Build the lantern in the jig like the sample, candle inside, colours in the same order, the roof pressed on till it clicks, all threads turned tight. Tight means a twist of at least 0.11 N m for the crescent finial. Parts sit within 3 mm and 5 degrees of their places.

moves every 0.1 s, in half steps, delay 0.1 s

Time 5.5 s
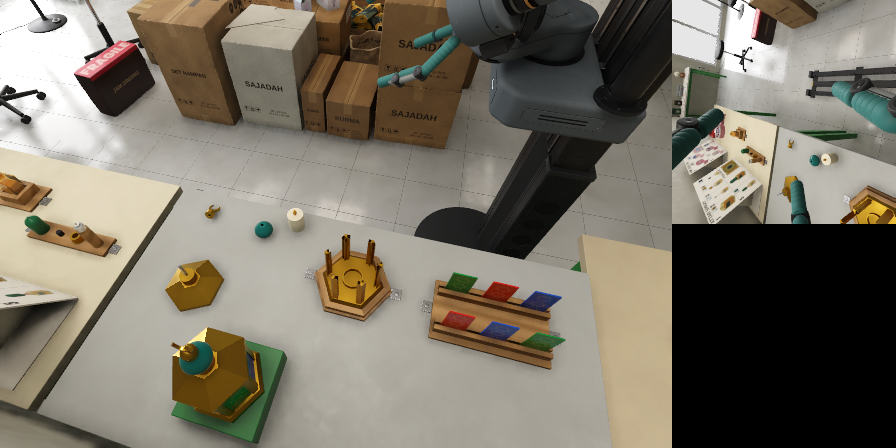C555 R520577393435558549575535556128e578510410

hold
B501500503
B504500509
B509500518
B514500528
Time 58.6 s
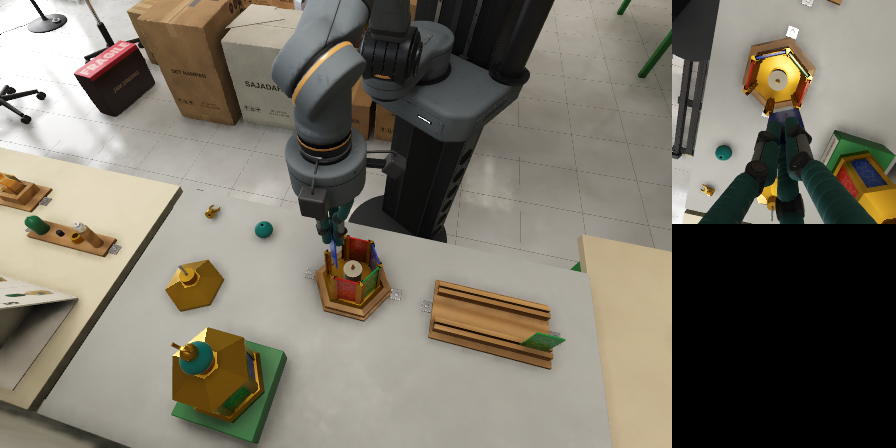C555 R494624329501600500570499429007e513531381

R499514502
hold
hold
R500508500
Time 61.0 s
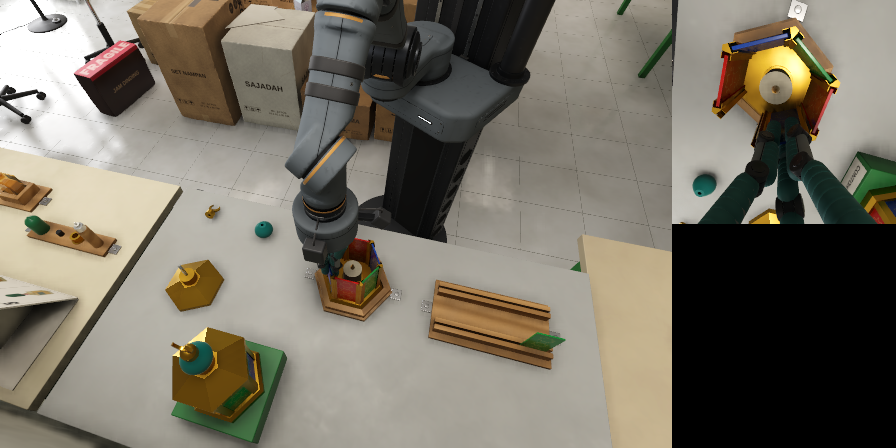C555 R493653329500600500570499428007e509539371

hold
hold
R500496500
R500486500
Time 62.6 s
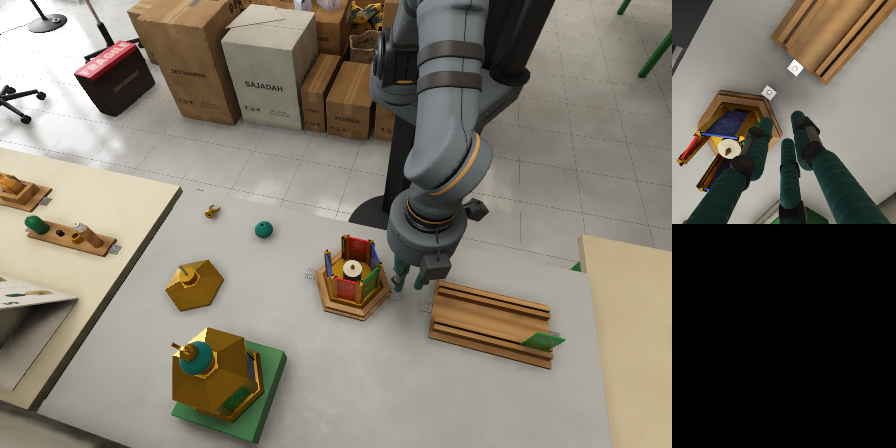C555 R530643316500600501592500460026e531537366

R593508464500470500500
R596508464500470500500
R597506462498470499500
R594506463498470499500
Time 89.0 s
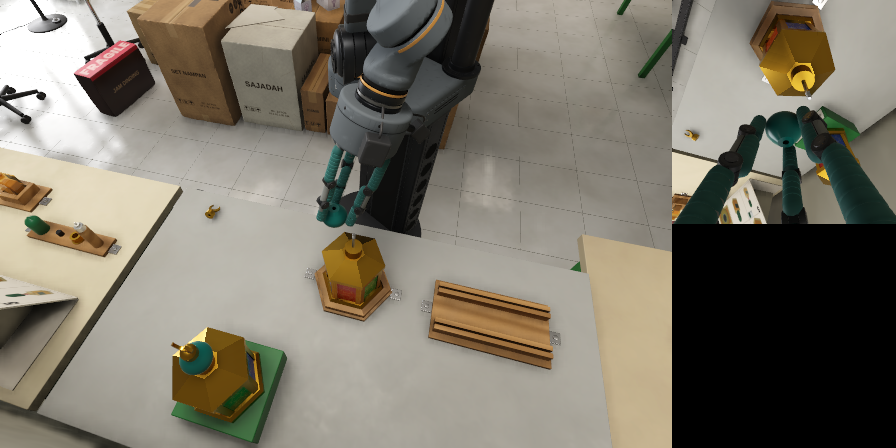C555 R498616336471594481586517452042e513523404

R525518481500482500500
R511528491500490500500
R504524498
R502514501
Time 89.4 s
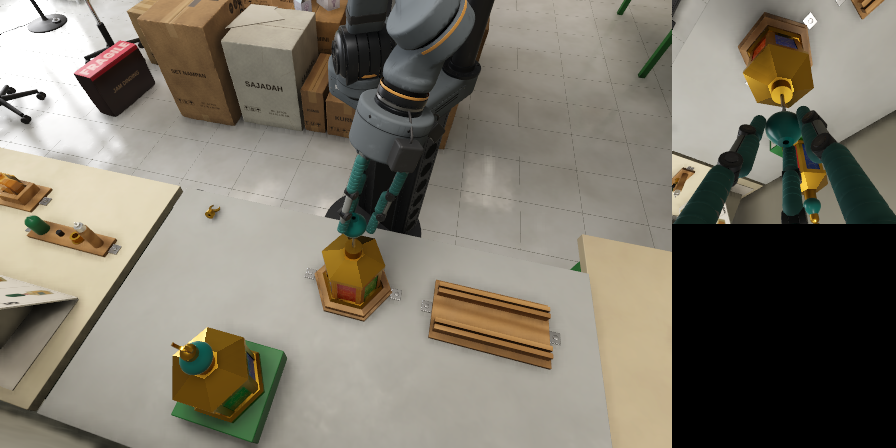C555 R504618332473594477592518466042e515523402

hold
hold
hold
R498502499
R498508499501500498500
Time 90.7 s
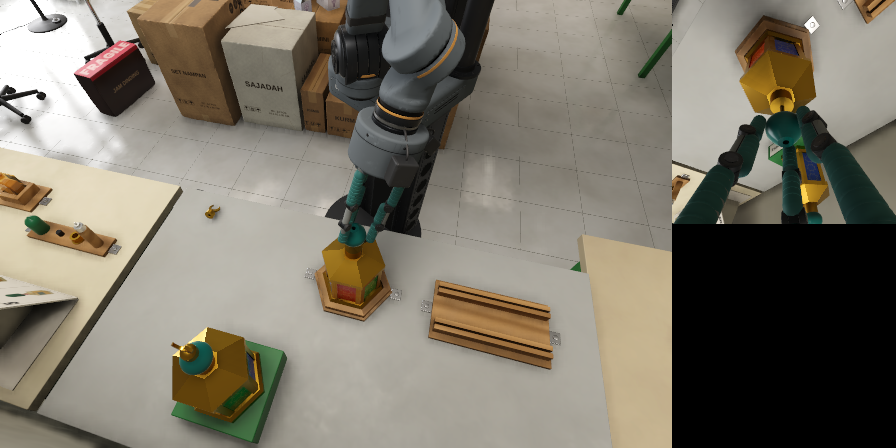C555 R504624332474594478593517466042e515524399

R498514499
R498510499
R498510499
R498512499
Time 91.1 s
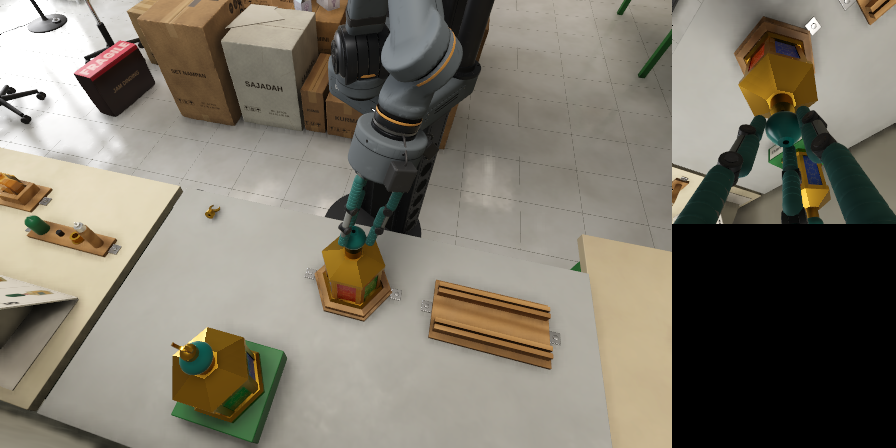C555 R505626332475594478593517466041e515525397

R498512499
R498512499
R498512499
R498510499
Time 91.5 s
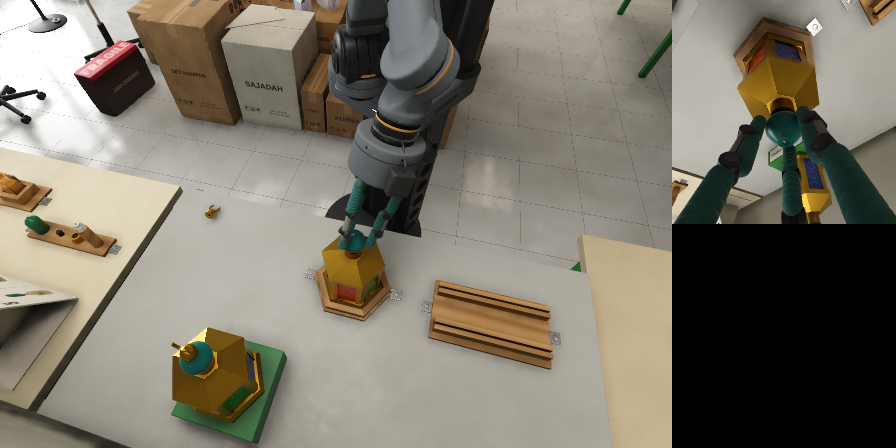C555 R504629332475594478593517466041e515525396

R498510499
R498510499
R498508499
hold
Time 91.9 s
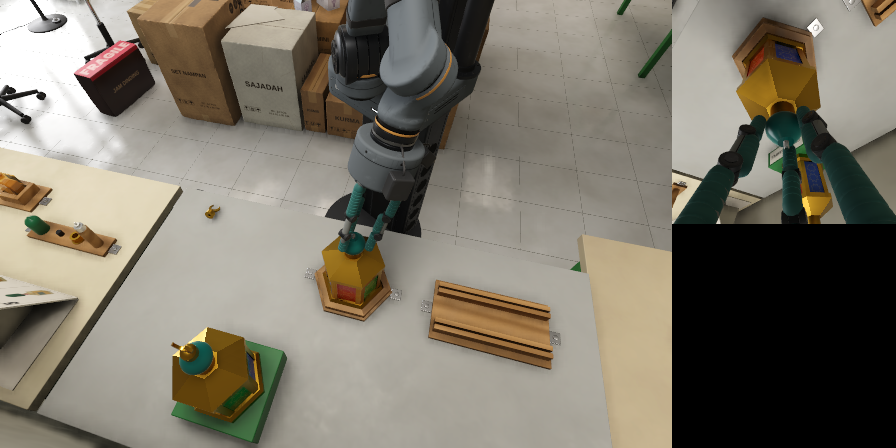C555 R504631332474594478593517466041e516525395

hold
R498500499
hold
hold
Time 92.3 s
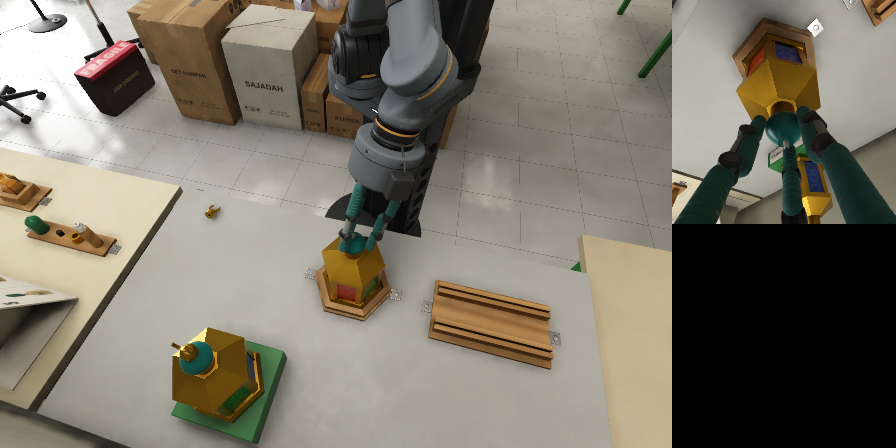C555 R504631332474594478593517466041e516525395

hold
R500500500
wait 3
R498500499500500500514
hold
hold
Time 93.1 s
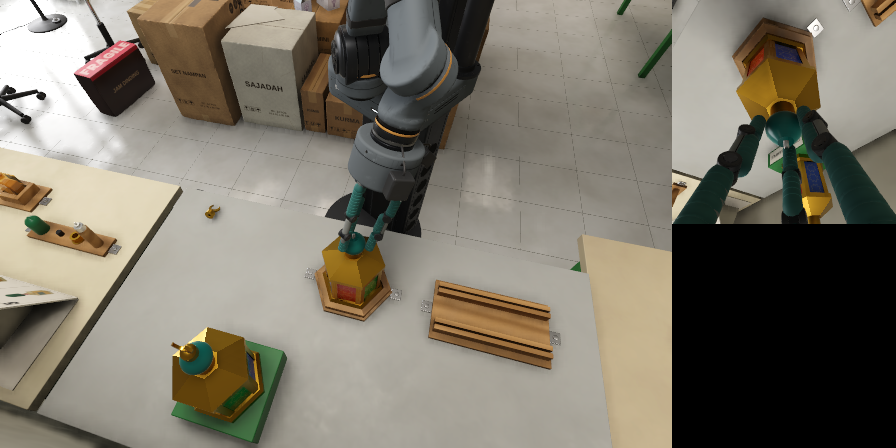C555 R504631332474594478593517466045e516525395

hold
R502500501
R503494502
R504484505
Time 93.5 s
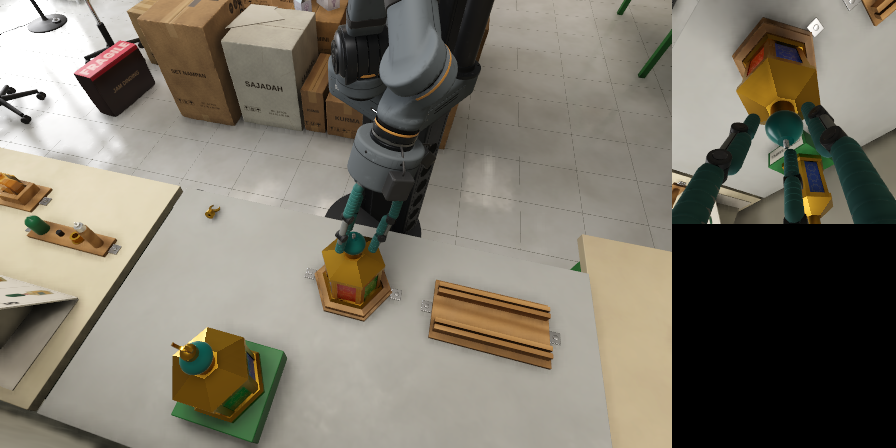C555 R504631332474594478593517466056e516525395

R510462510
R516440516500500500488
R496450527501504498500
R468480536502506497500
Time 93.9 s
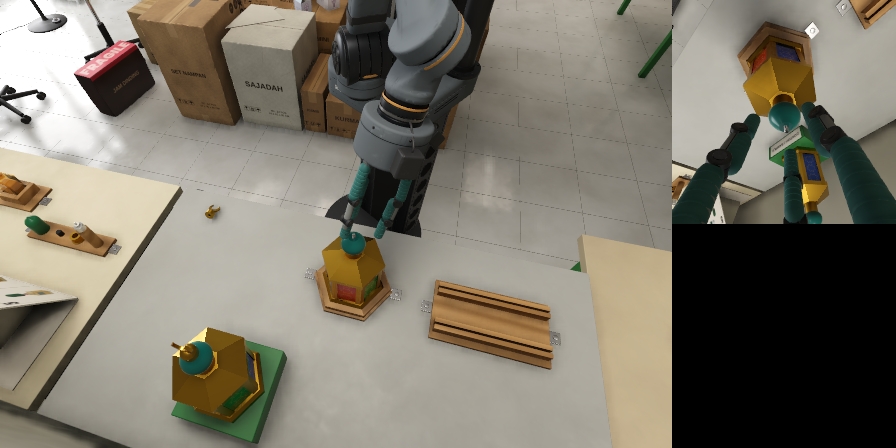C555 R507621334475594477593517466054e515524401

R438510540502508494500
R420532545503510492500
R417542547503512492500
R418542545503512492500
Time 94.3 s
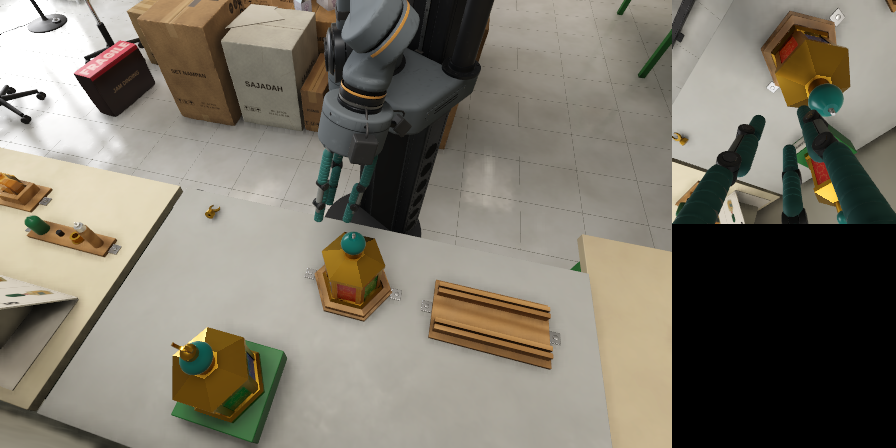C555 R492625344478596481591513460044e508523408

R418540545503510492500
R417542547501510491500
R417542547501510491500
R415542546503512492500
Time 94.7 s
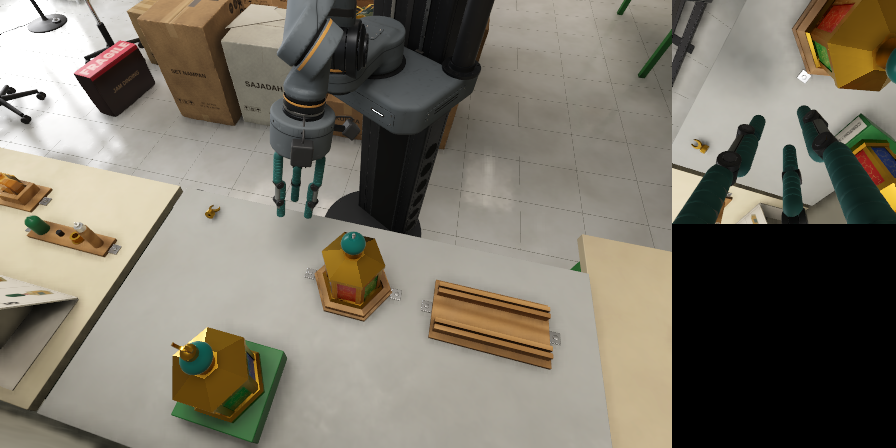C555 R474634354483597484588508453044e498523409

R418542545502512494500
R418542545502510494500
R418540545502510494500
R416540544500510493500
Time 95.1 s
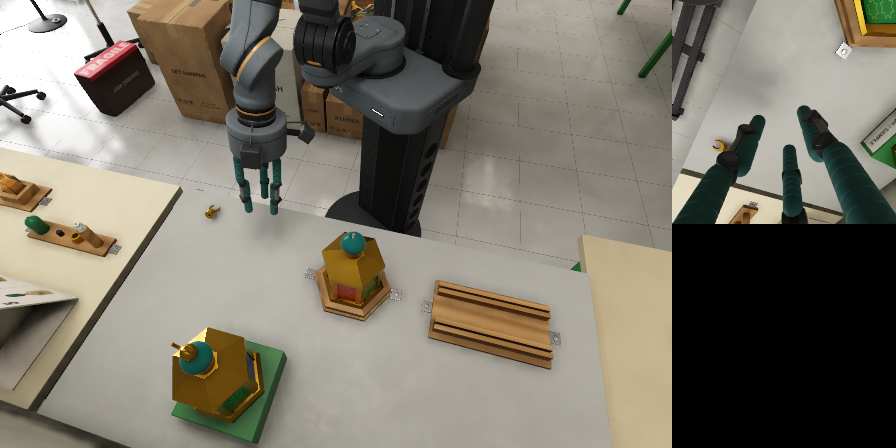C555 R455644364487598487584504446044e484525408

R417540547500510493500
R418540545502510494500
R418542545502510494500
R416542544503512492500
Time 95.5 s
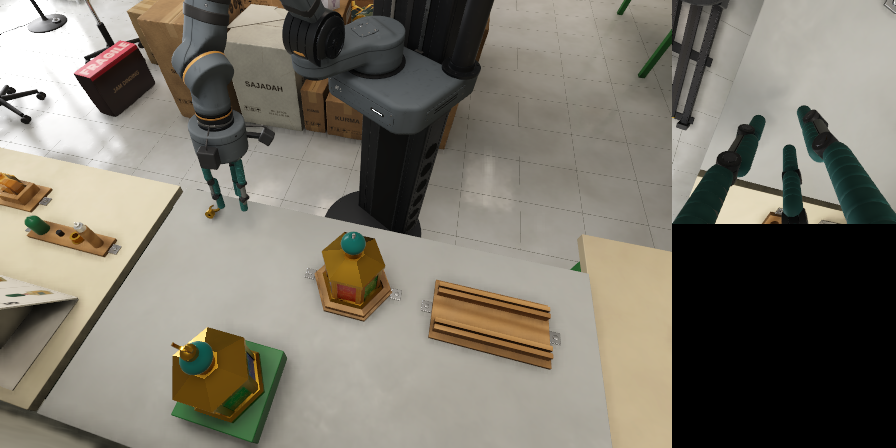C555 R437653374493599489580499440044e467530408

R420538542502510494500
R429534539501510496500
R448526530501508496500
R467516519
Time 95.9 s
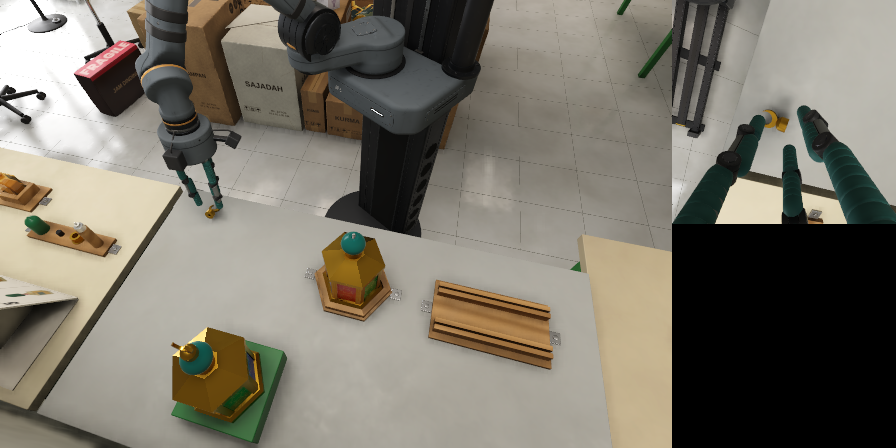C555 R420662383498600491575496434044e450538410

R484508509
hold
hold
hold
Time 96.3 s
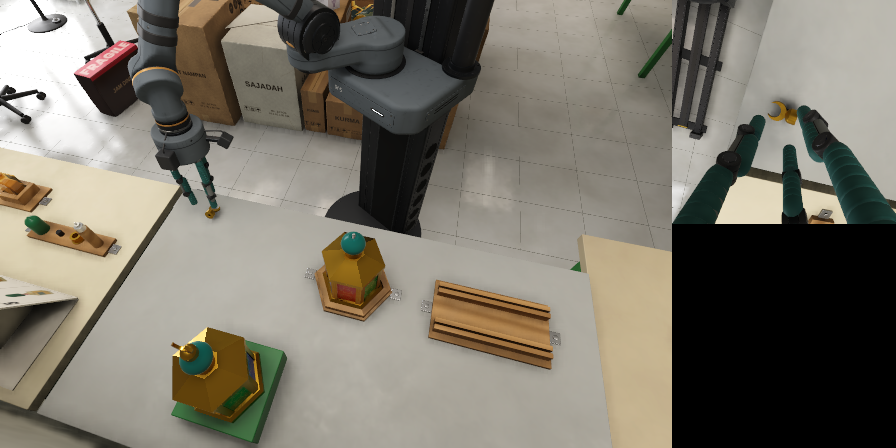C555 R417663385498600491574495433044e446541412

R502510501500500500495
R503522502
R503536502
R503542502
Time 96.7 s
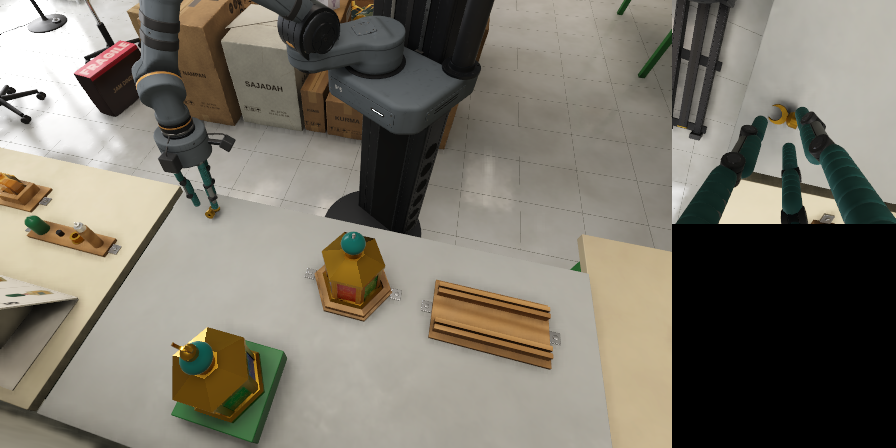C555 R418667385498600491574495433039e445542411

R501536503
R499526502500500500461
R500514500
hold
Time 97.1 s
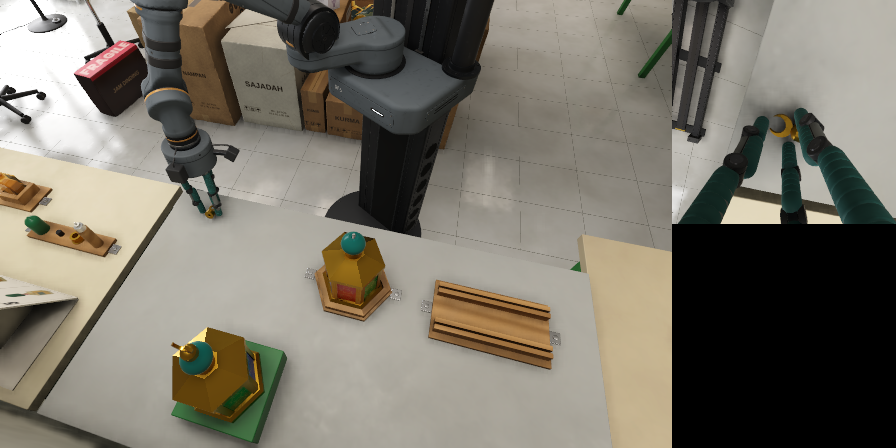C555 R418674386499600491574495433032e441547408

hold
R500500500
hold
hold
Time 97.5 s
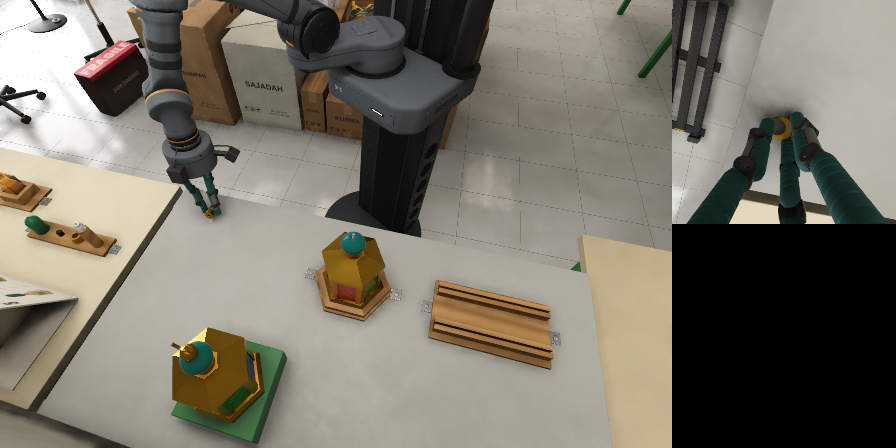C555 R418674385498600491574495433023e441548408

R500488500
R503472499502498501500
R509450497505496503500
R518434491508494506500
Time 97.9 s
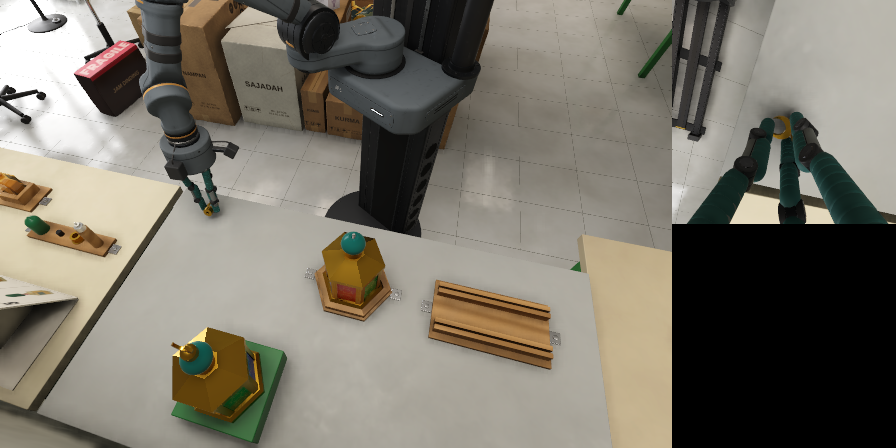C555 R418670385498600492575496434022e443545409

R531436483516488511500
R543446476525484517500
R547456471527482521500
R548466473527482521500
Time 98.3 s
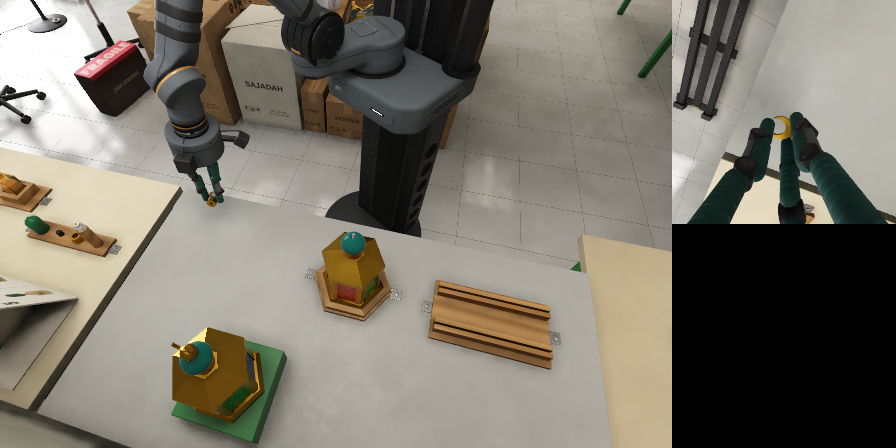C555 R426656381488599503581512442022e457536405

R547470474528482519500
R545470473528482519500
R547468471527482521500
R548468470526482523500
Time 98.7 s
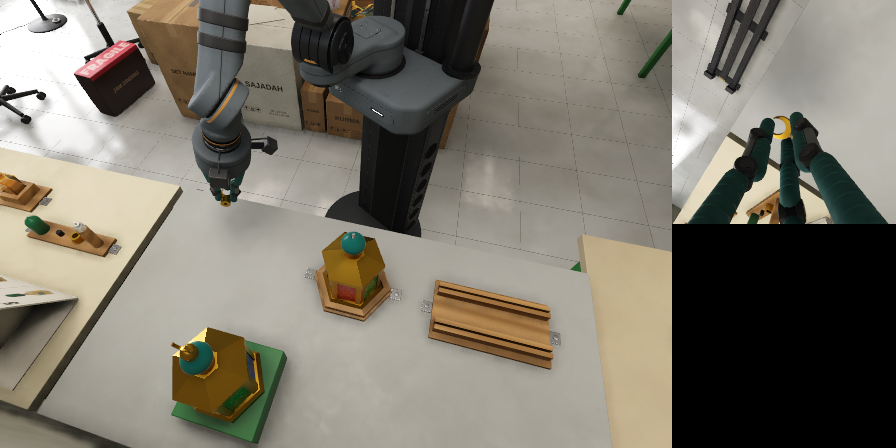C555 R436649376472594520584534458022e473533394

R547468471527482521500
R547468471527482521500
R547468471527482521500
R547468471527480521500
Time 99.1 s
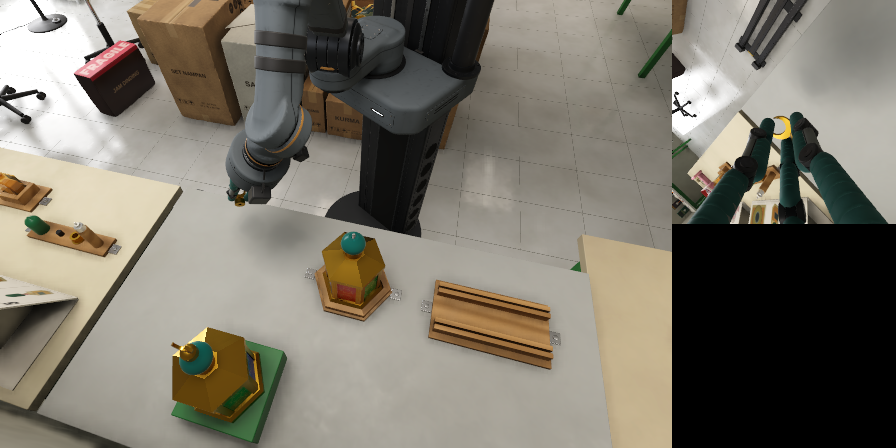C555 R446642369454583531581554478022e488534384

R547470471525480520500
R547468471525482520500
R547468471527482521500
R546468469527482521500
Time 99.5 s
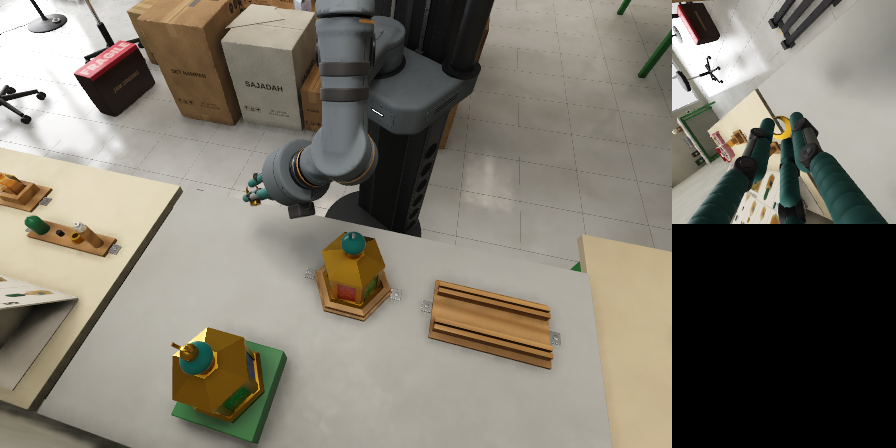C555 R457635363437568538574568501022e502538374

R546468469527480521500
R548468470527480521500
R547468471527482521500
R546466469527482521500
